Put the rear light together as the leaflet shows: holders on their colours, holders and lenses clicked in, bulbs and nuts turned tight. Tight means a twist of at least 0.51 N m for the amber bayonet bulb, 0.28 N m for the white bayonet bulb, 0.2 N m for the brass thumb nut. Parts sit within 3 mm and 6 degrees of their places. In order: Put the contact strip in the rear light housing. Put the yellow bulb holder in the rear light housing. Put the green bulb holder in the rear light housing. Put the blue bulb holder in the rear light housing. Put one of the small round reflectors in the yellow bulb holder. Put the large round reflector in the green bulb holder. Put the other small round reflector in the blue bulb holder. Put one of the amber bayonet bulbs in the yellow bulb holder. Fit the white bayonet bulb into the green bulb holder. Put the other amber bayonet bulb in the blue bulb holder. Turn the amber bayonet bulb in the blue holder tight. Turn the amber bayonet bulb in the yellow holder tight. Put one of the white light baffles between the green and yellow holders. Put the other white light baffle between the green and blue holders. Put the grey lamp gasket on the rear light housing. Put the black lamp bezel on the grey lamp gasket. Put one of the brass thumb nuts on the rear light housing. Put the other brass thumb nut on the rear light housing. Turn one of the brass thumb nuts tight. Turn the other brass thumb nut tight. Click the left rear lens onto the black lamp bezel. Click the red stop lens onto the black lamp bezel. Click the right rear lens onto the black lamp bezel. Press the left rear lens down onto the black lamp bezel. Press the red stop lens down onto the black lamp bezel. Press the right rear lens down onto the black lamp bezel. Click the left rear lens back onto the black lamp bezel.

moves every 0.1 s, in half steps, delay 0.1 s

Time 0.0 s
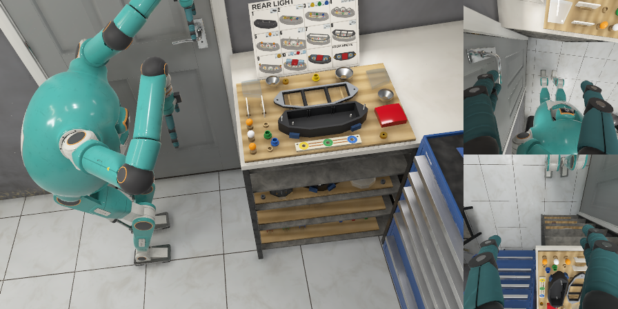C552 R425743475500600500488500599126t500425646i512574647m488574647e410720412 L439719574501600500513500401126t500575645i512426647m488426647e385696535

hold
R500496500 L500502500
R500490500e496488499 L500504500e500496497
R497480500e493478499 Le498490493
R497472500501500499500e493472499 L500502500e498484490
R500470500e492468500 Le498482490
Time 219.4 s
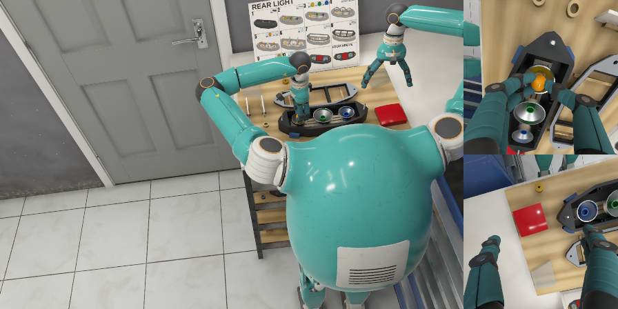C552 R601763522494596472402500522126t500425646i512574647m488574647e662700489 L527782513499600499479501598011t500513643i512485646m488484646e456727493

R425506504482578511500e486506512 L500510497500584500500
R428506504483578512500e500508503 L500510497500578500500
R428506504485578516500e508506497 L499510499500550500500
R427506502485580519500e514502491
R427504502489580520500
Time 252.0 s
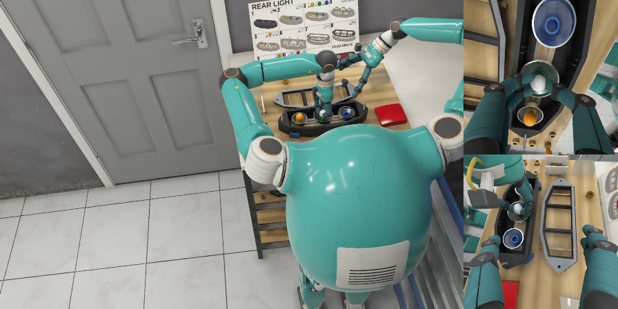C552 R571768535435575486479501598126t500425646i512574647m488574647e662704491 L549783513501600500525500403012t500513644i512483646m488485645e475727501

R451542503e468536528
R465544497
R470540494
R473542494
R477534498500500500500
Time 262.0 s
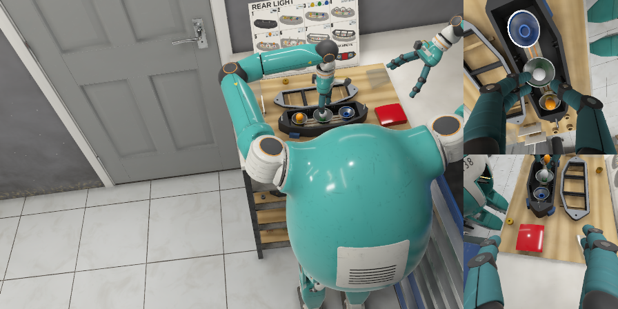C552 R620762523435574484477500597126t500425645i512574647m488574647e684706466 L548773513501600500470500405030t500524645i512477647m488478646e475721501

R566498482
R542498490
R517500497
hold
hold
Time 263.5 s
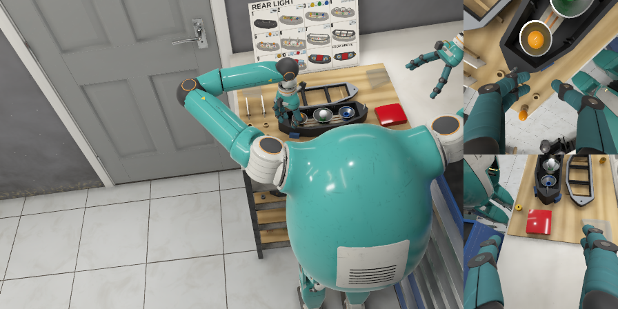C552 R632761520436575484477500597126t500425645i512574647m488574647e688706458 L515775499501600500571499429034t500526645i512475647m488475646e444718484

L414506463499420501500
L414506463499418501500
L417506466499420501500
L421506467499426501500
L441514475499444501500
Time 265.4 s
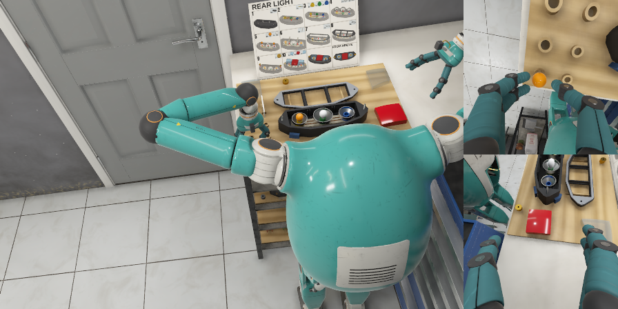C552 R632761520436575484476500597126t500425645i512574647m488574647e688706458 L484785487500600502598500520034t500526645i512475647m488475646e421713449

hold
hold
hold
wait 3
L499500501
L497500503
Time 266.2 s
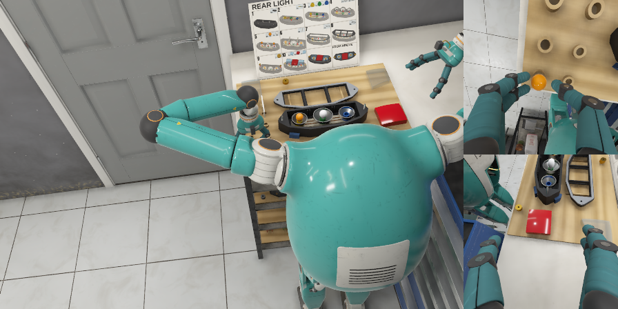C552 R632761520436575484476500597126t500425645i512574647m488574647e688706458 L484787487500600502598500520034t500526645i512475647m488475646e421713449

hold
hold
hold
Lt500492500i500505500m500508500
Lt500490500m500510500
Lt500496500i500505500m500505500
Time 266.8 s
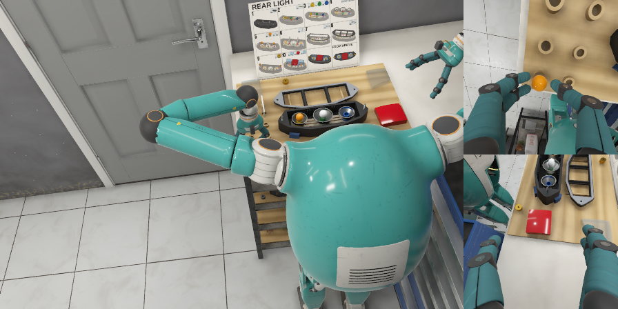C552 R632761520436575484477500597126t500425645i512574647m488574647e688706458 L484787487500600502598500520028t500522645i512477647m488478647e421713449

Lt500496500i500505500m500505500
Li500505500
Lt500496499i500504499m500504499
Lt500488495i500509496m500510496
Lt500488495m500511496
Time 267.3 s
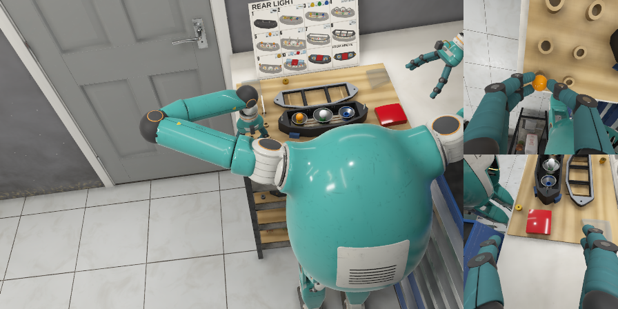C552 R632761520436575484477500597126t500425645i512574647m488574647e688706458 L484787487500600502598500520017t500517645i512484646m488483647e421713449

Lm500510496
Lt500488495m500511496
Lt500489495
Lt500488495i500507498m500512496
hold
L500492500
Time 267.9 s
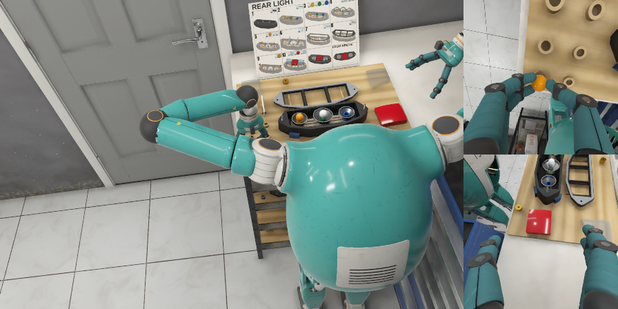C552 R632761520436575484476500597126t500425645i512574647m488574647e688706458 L484787487500600502598500520014t500515644i512485645m488484646e421713449

L500478500
L500460500
L500446500
L511438505500492500500
L530438512499476501500
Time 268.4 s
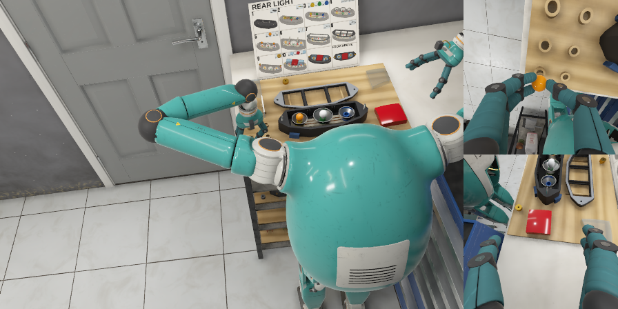C552 R632761520436575484476500597126t500425645i512574647m488574647e688706458 L484778487500600502598500520014t500515644i512486645m488484646e421710447

L557454521499458501500
L584478530499438501500t500489496i500506498e549506606
L599496535499426501500t500488495i500507498m500513495
L603500536500422500500t500486494i500508497m500514494
L604500535500420500500t500484494i500510497m500515494
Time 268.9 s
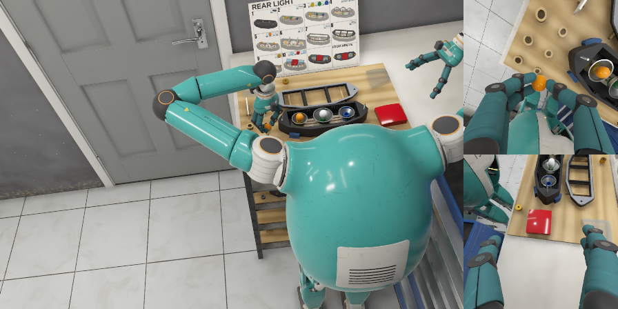C552 R632762520436575484476500597126t500425645i512574647m488574647e688706458 L502769493499600501579501561014t500515644i512486645m488484646e432710468

L603500533501420501500
L604500535501422501500
L602502535500422500500t500486494i500509497e595490562
L603502536501420499500t500487494i500508497m500513495
L602500535503422500500t500488495i500507497
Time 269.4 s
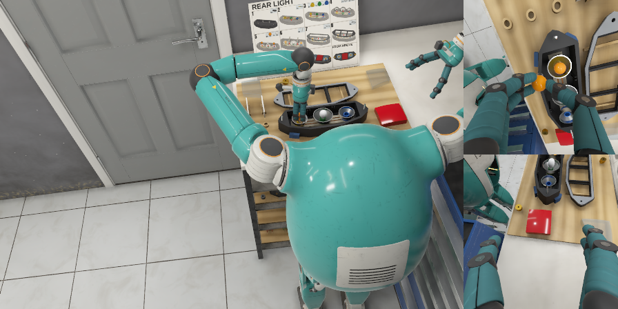C552 R632762520436575484476500597126t500425645i512574647m488574647e688706458 L530769503499600499517501599013t500515645i512486646m488484646e457711492

L603500533503422500500t500489496i500506498m500512496
L604500535503422500500
L600504533503424500500t500490496i500505498m500511496
L596510532501426499500
L574522526501442499500t500491496
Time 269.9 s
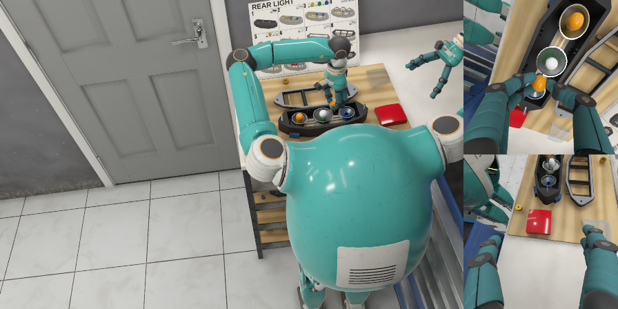C552 R632761520436575484476500597126t500425645i512574647m488574647e688706458 L559769512499600500446500584014t500515645i512486646m488484646e485709501

L542540514501468499500i500504498m500510496
L514540505501488499500
Lt500492497i500503499m500509497
L500504500t500493497
Lt500492497
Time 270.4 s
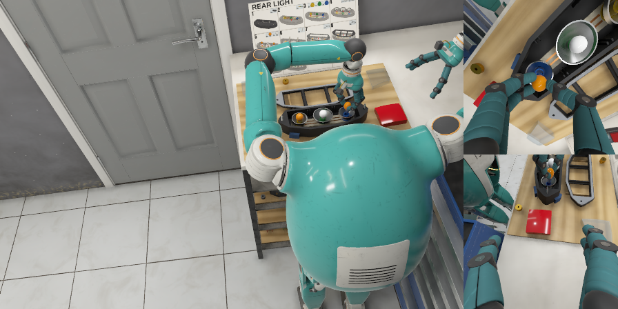C552 R632762520436575484476500597126t500425645i512574647m488574647e688706458 L570776516500600500424500566014t500516645i512485646m488484646e496713503

hold
hold
L500508500
L500514500
L500516500
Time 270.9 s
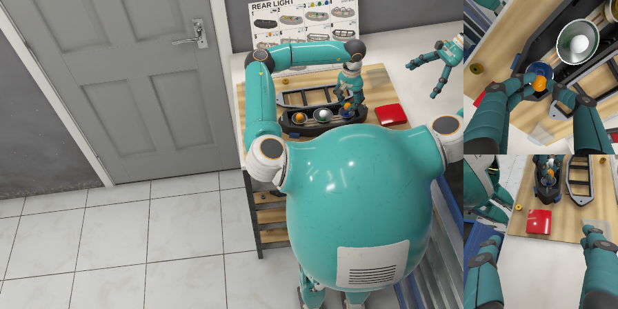C552 R632761520436575484477500597126t500425645i512574647m488574647e688706458 L570778516500600500425500566014t500516645i512485646m488484647e496713503

L500512500
L500512500i500504499m500510496
L500514500t500490496i500505499m500511496
L500514500t500488495i500507498m500513495
Lt500486495i500508498m500514495
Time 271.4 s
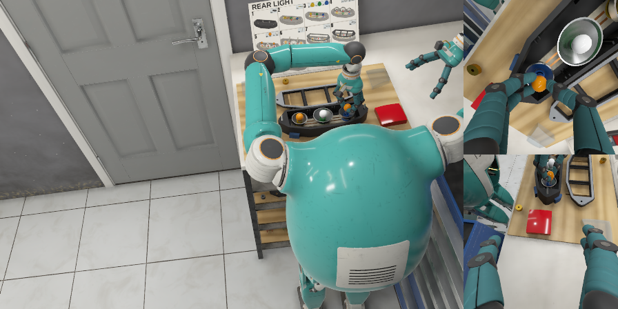C552 R632761519436575484476500597126t500425645i512574647m488574647e688706458 L570779516501600500425500566014t500515644i512485646m488484646e496714503

Lt500485494i500509497m500515494
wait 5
L500510500
L499506501499498501500
L499504501
L499504499
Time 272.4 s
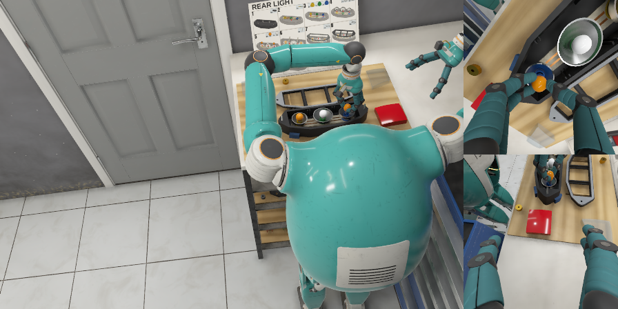C552 R632762519436575484477500597126t500425645i512574647m488574647e688706458 L570779516500600500424500565013t500515644i512486645m488484646e496714503

hold
L501504499
L504504501
L503504503
L500504503
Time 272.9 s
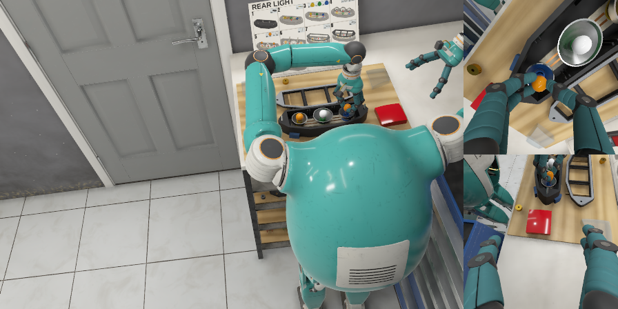C552 R632761520436575484476500597126t500425645i512574647m488574647e688706458 L570779516500600500424500565013t500515644i512486645m488484646e497714503

L497504503
L496504502
L496504499
L499504499
R500500500
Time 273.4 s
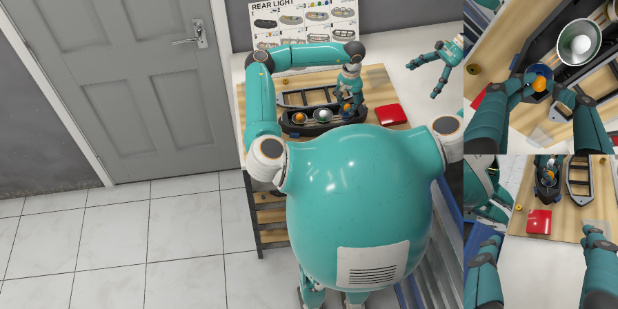C552 R632761520436575484477500597126t500425645i512574647m488574647e688706458 L569779516500600500424500565013t500515645i512486645m488484646e496714503

L501506501
L501510501
hold
hold
hold
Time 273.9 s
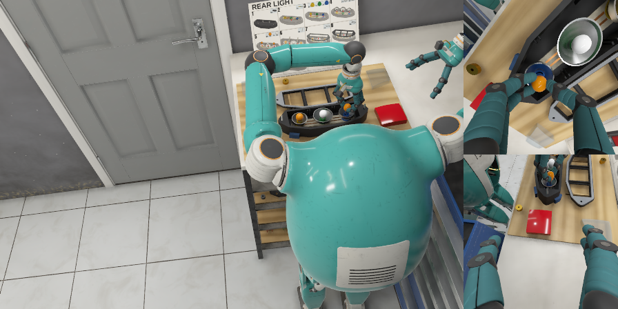C552 R632761519436575484476500597126t500425645i512574647m488574647e688706458 L570779516500600500424500565013t500515645i512486645m488484646e496714503

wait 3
L500506500
L500502500
L501502501
L504502501
L503502503
L500504503
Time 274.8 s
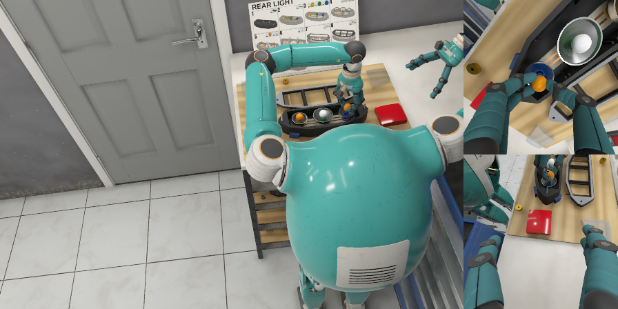C552 R632761520436575484476500597126t500425645i512574647m488574647e688706458 L570779516500600500424500565013t500515645i512486645m488484646e497714503

L497504503
L496504502
L494504500i500507498m500514495
L494502497
L496502496
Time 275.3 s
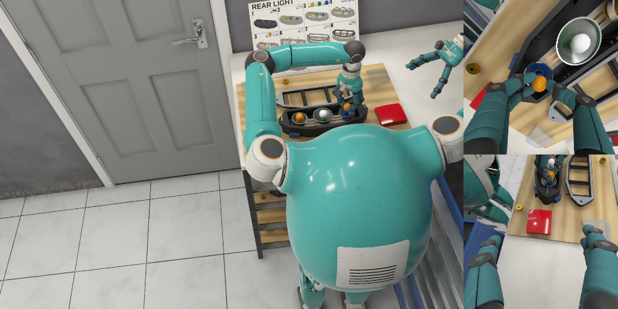C552 R632761519436575484477500597126t500425645i512574647m488574647e688706458 L569779517500600500424500565013t500515645i512486646m488484646e496714503

L498504496
L501504496
L504502496t500487494m500514495
L506502497
L506502500
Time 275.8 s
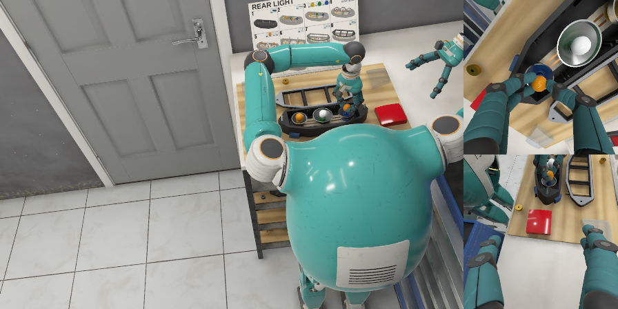C552 R632761520436575484476500597126t500425645i512574647m488574647e688706458 L569779516500600500424500565013t500515644i512485646m488484646e496714503

L506504503t500488495
L504504504t500487495
L500504503
L497504500
L497506500
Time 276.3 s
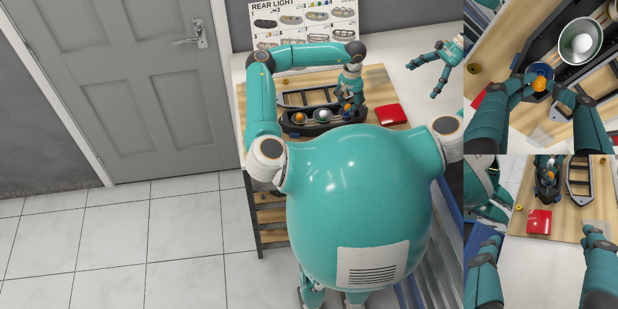C552 R632761519436575484476500597126t500425645i512574647m488574647e688706458 L570779516500600500424500565013t500515644i512485646m488484646e497714503

L499508501
hold
hold
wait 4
L499506499
L499502499
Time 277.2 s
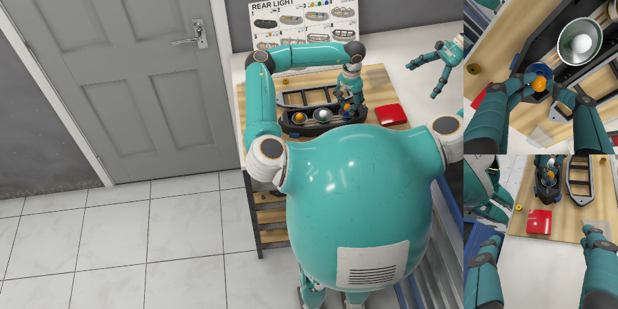C552 R632761519436575484476500597126t500425645i512574647m488574647e688706458 L570779516500600500424500565013t500515644i512485646m488484646e496714503

L500502500
L501502499
L503502500
L503502503
L500502503
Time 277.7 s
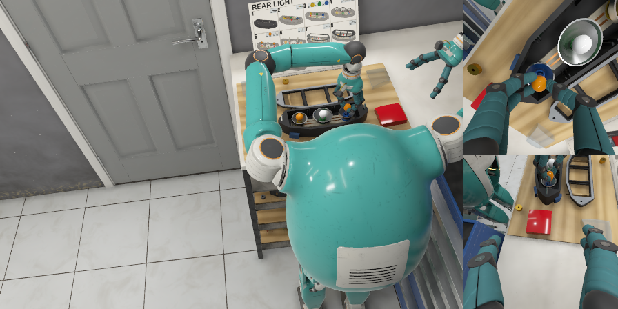C552 R632761520436575484476500597126t500425645i512574647m488574647e688706458 L570779516500600500424500565013t500515645i512485646m488484646e497714503

L497502503
hold
L496502502
L496502499
L496502496
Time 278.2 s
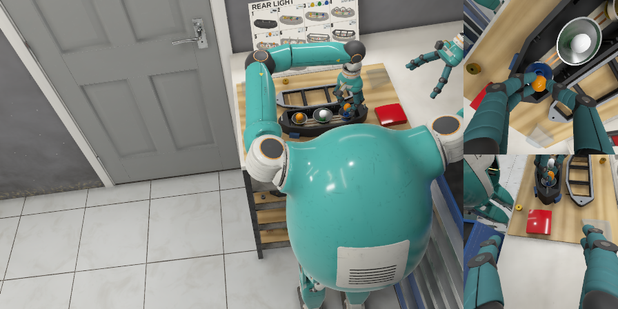C552 R632761519436575484477500597126t500425645i512574647m488574647e688706458 L569779517500600500424500565013t500515645i512485646m488484646e496714503

L500502494
L504502496
L504502498
L503502503t500488495i500506498m500513495
L502504504t500492497i500503499m500510497
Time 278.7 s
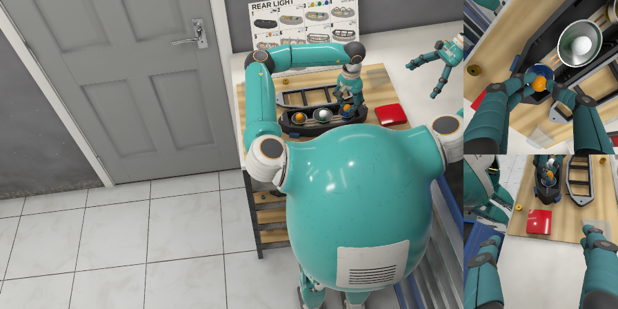C552 R632761520436575484477500597126t500425645i512574647m488574647e688706458 L569779516500600500424500565013t500515645i512485646m488484646e496714503

L500506503
Li500504499
L500502500t500492497i500504499
Li500503499
hold
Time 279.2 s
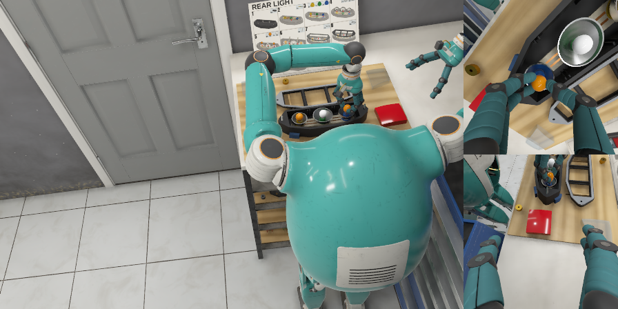C552 R632761520436575484476500597126t500425645i512574647m488574647e688706458 L570780516500600500424500565014t500515645i512485646m488484647e496715503

Lt500493497m500510496
hold
hold
L497502503
L496502504
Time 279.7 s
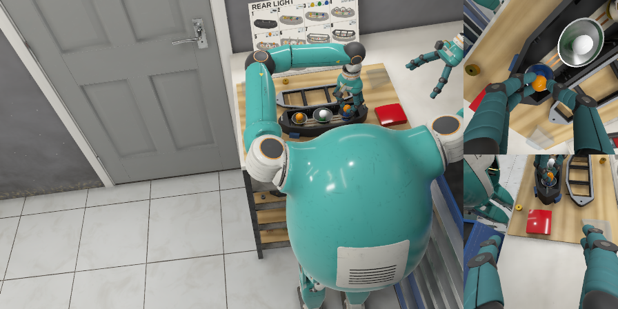C552 R632761520436575484477500597126t500425645i512574647m488574647e688706458 L569780516500600500424500565014t500516645i512485646m488484646e496715503

Lt500491496
L496500502t500490496i500504499m500511496
Lt500489496i500505499m500512496
L496500499t500487495i500507498m500513495
L498502496m500514495
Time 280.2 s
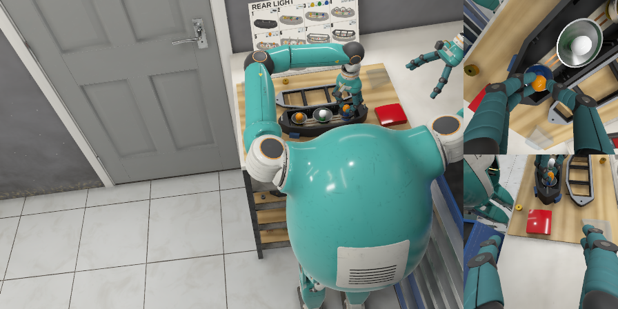C552 R632761519436575484477500597126t500425645i512574647m488574647e688706458 L569780516500600500424500565014t500515645i512485646m488484646e496715503

L500502494
L501500496t500491496i500505499m500512496
L503500497t500493497i500503499m500510496
L506500497
L507500498t500493497i500502499m500509497
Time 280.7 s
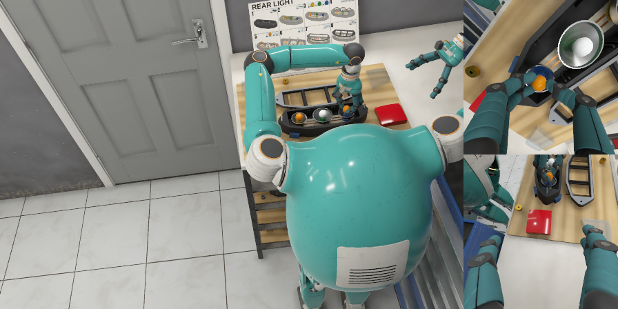C552 R632761520436575484476500597126t500425645i512574647m488574647e688706458 L569780515500600500424500565014t500516645i512485646m488484646e496715503

L506500503
L504500504
L504500504
L503500506t500492497i500504499m500510496
L500500506
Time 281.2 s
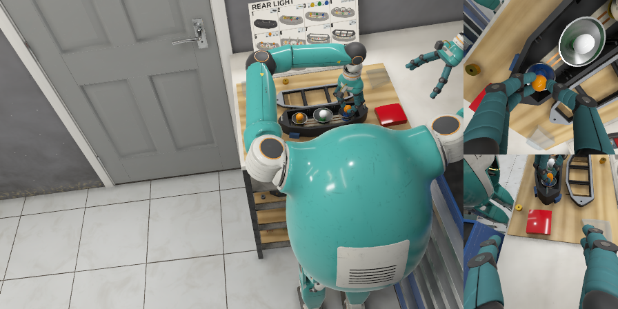C552 R632761520436575484476500597126t500425645i512574647m488574647e688706458 L570780516500600500424500565014t500516645i512485646m488484647e497715503

L497500506
L496500504
L494500503
Lt500491497m500511496
L496500499t500489496i500506499m500512496
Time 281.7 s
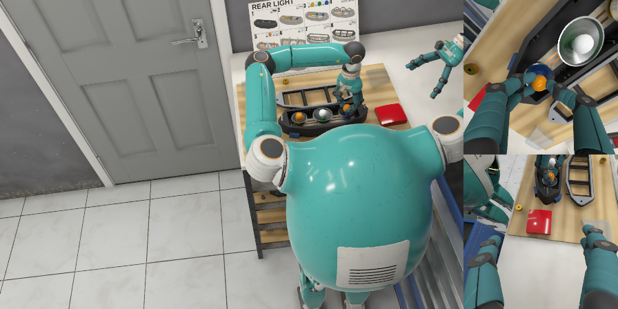C552 R632761519436575484476500597126t500425645i512574647m488574647e688706458 L569780517500600499424500565014t500516645i512485646m488484646e496715503

L497500497t500488495i500507498m500513495
L500502497t500492497i500504499m500510497
L501504499t500493497i500503499m500509497
L501506499
Lt500494498i500502499
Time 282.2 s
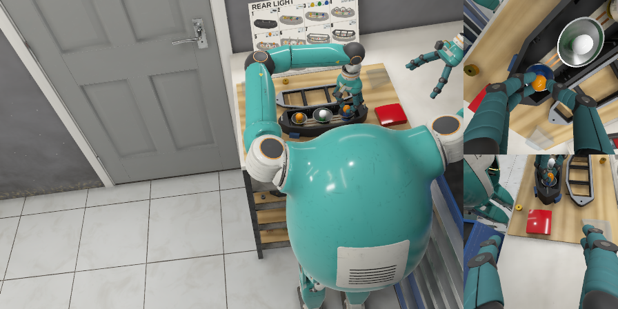C552 R632761520436575484476500597126t500425645i512574647m488574647e688706458 L569780516500600500424500565014t500515645i512485646m488484646e496715503

hold
Lm500508497
hold
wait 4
L500506500
L500512500
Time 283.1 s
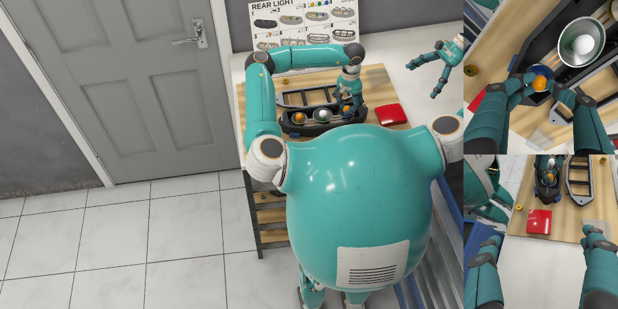C552 R632761520436575484476500597126t500425645i512574647m488574647e688706458 L569781516500600500424500565014t500516645i512485646m488484646e496715503

L500512500
L499510501t500492497i500503499m500509497
L499514501t500490496i500505499m500510497
L499516501t500488495i500506498m500512496
Lt500488495i500507498
Lt500487495m500513495
Lt500487494i500508498m500514495
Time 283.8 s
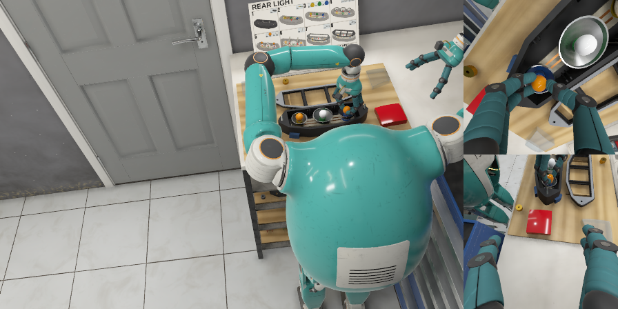C552 R632761519436575484477500597126t500425645i512574647m488574647e688706458 L569782516501600500424501565013t500515644i512485646m488484646e496716503

Lt500486494
Lt500482492i500511497m500517494
Lt500473485i500519492m500524489
Lt500470483i500521491m500526487
Lm500527487
L500514500501506501500i500521491
L501514501500538500500
R499500501 L500514503499570501500
R480504503499508501500 L500514503500586500500
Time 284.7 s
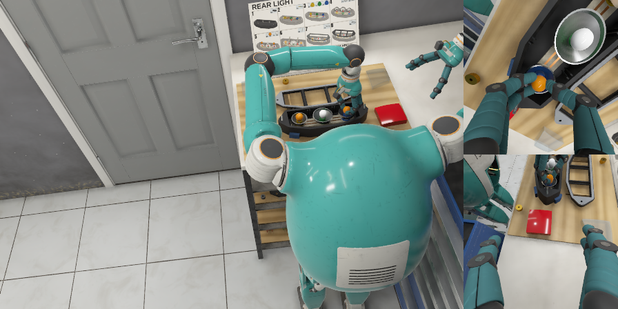C552 R632761519436575484476500597126t500425645i512574647m488574647e688706458 L569782516501600500438500578012t500514644i512486645m488485645e496716503

R458506507499518501500 L501514501500590500500
R435510508500526500500 L501514501500590500500
R420512510500534500500 L501512501500590500500
R408512510501538501500e494492503 L500512500500590500500
R406514510501540501500e492490512 L500512500500584500500
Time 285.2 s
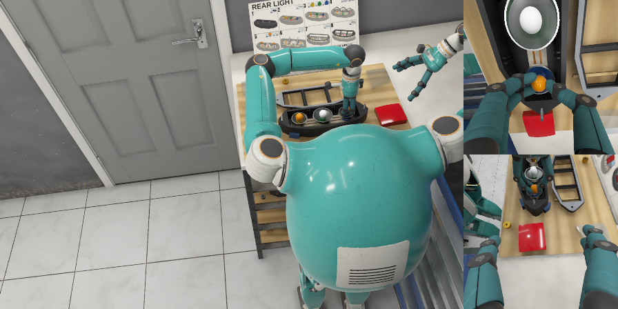C552 R616764522434575499499501600126t500425645i512574647m488574647e688706458 L570782516500600500517500599012t500514644i512486645m488485645e496718504

R410518512500538500500e488492524 L499512501500552500500
R415524511500532500500
R430528511501522501500 L499512501499504501500
R447538510500512503500
R459542511
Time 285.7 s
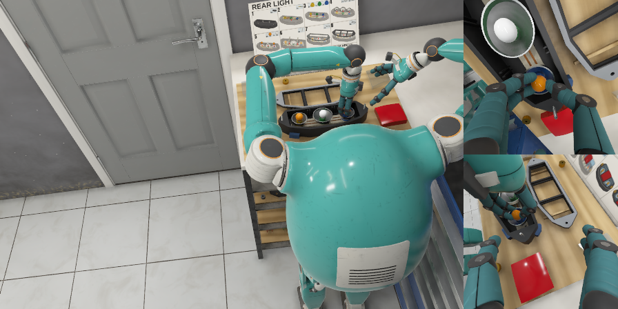C552 R594770525436575518527500596126t500425645i512574647m488574647e684704465 L570782516500600500546500589012t500514644i512486645m488485645e497719504

R468544508
R473538508
R476532508
R479526508
R482522505e481496523
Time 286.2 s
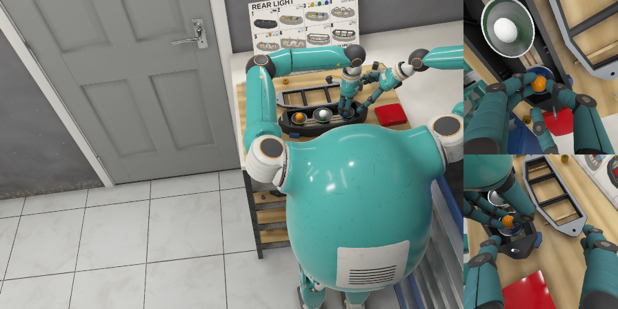C552 R586781527436574518528500596126t500425645i512574647m488574647e678707475 L570782516500600500546500589012t500514644i512486645m488485645e497719504

R489512503e486492515
Re496500504
hold
hold
hold
hold
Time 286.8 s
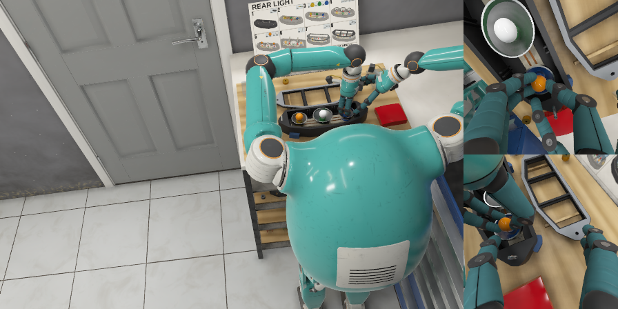C552 R584783527436574518528500596126t500425645i512574647m488574647e676707478 L570782516500600500546500589012t500514644i512486645m488485645e497719504

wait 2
R499508501 L499514501
R497514503500502500500 L499516501
R496514504 L499518501
R496512504503500500500 L499520501
R500512503 Lt500471483i500523489m500525489
R500512503500500500500 L499520501
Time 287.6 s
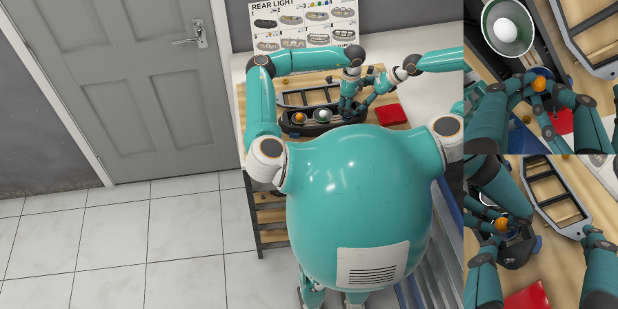C552 R583785528436574519528499596126t500425645i512574647m488574647e675708480 L570782516500600500546500589012t500514644i512486645m488485645e497719504

hold
L499520501
Rt500503502
hold
Rt500504502
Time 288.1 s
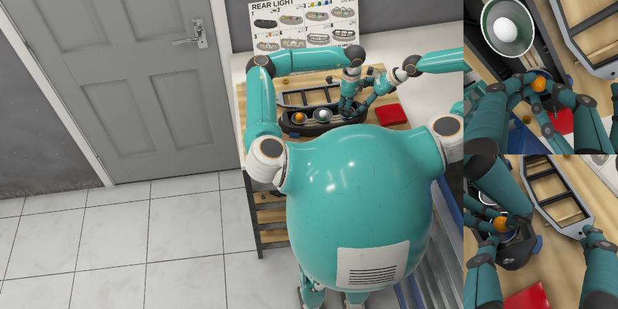C552 R583786528435574518528501596126t500423644i512574647m488574647e675709480 L570782516500600500546500589012t500514643i512486645m488485645e497719504

Rt500505502
hold
Rt500505502
hold
Rt500505502
R502506504
Rt500505502
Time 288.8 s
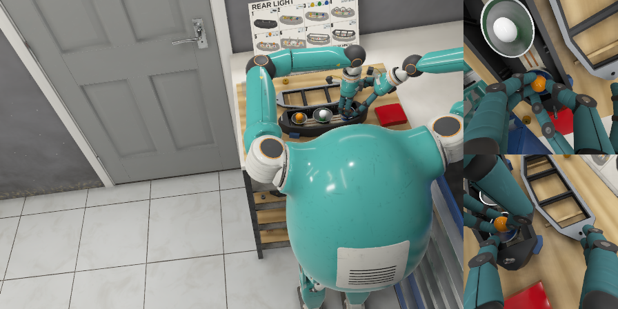C552 R583786528435574518528501596126t500424645i512574647m488574647e675709480 L570782516500600500546500589012t500514643i512486645m488485645e497719504

Rt500505502
L499522501
R502510504t500505502
R502514504 L499524501
R502516504t500506502
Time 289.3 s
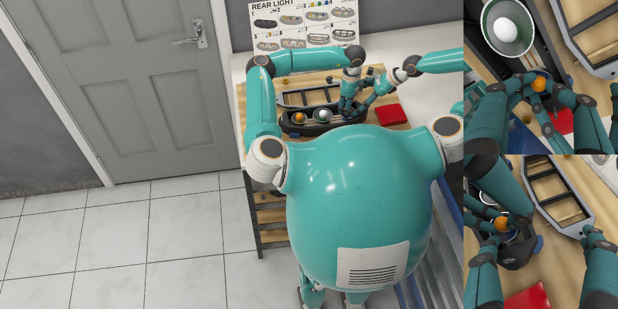C552 R583786527435574518528501596126t500424645i512574647m488574647e675709480 L570782516500600500546500589012t500514643i512486645m488485645e497719504

R503516506 L499524501
R503516506
hold
hold
Rt500507503 L499524501500514500500
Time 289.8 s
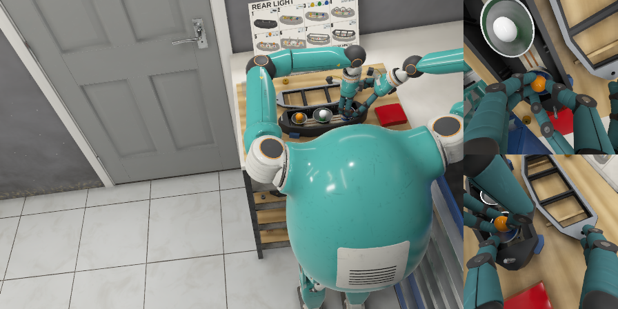C552 R583786527435574517528502596126t500424645i512574647m488574647e675710480 L570782516500600500546500589012t500514643i512485645m488484645e497719504

R504514507 L499524501500528500500
L499524501499532501500
R505512510 L499524501499534501500
R506512511t500509504 L497524503500534500500
L497524503500534500500
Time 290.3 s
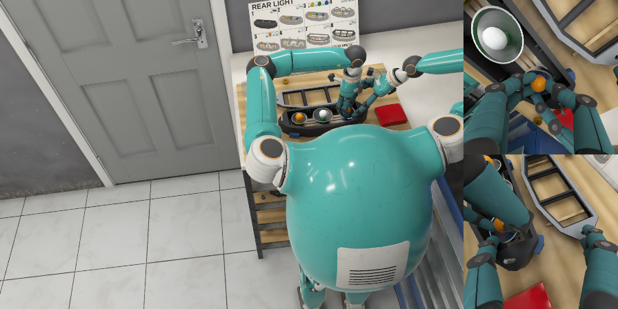C552 R582787527435574517528503596126t500422644i512574647m488574647e675710480 L570783516500600500566499575012t500514643i512485645m488485645e497720504

L497524503499536501500
Rt500511505 L497524503499534501500
Rt500512505 L497524503500522500500
Rt500513505
Rt500514505
